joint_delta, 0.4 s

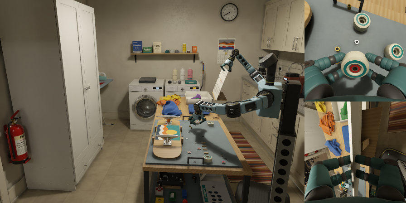R joints 118 67 -70 80 -85 111 -1, 483 -418 410, 42 13 -90, -86 -27 -44, 0, tips 19 -7 107, 19 5 108, -19 6 108, -19 -7 108. L joints 79 56 -88 88 -75 57 -117, 562 198 57, 20 -49 -85, -81 -57 13, 36, tips 19 26 110, 19 -26 111, -19 -25 111, -19 25 111. Torso joints 689. Base. Camera 54 1954 738, 45 -85 -26, -88 -47 -1

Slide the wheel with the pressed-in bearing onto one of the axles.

R501500501501500500501500t500509492i500487491m500486489r500517481 L439563536541565381491485t500491496i500513494m500513494r500487494 B500500500
